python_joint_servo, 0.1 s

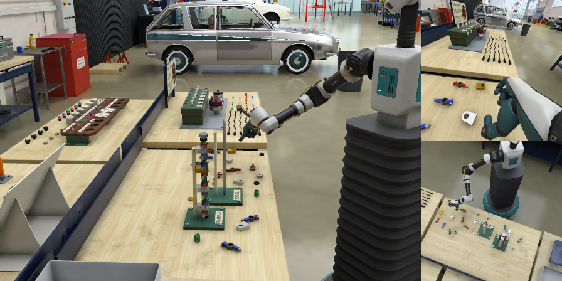R joints -18 54 86 9 -83 155, 267 -692 869, 34 -37 -87, -73 -68 1, 31, tips 16 15 108, 16 79 108, 6 44 74, -10 40 66, -22 39 60. Torso joints 411. Base. Camera 1462 1056 1587, -47 -82 -32, -86 51 -1
arm.servo_j([-0.309, 0.951, 1.502, 0.164, -1.454, 2.711])
arm.gripper.move(0.031)
arm.move_thumb(0.016, 0.015, 0.108)
arm.move_index(0.016, 0.079, 0.108)
arm.move_middle(0.006, 0.044, 0.074)
arm.move_ring(-0.010, 0.040, 0.066)
arm.move_little(-0.022, 0.039, 0.060)
torso.move(0.411)
base.move(0.000, 0.000, 0.000)

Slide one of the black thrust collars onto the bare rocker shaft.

arm.servo_j([-0.329, 0.830, 1.602, 0.002, -1.431, 2.633])
arm.gripper.move(0.032)
arm.move_little(-0.021, 0.039, 0.059)
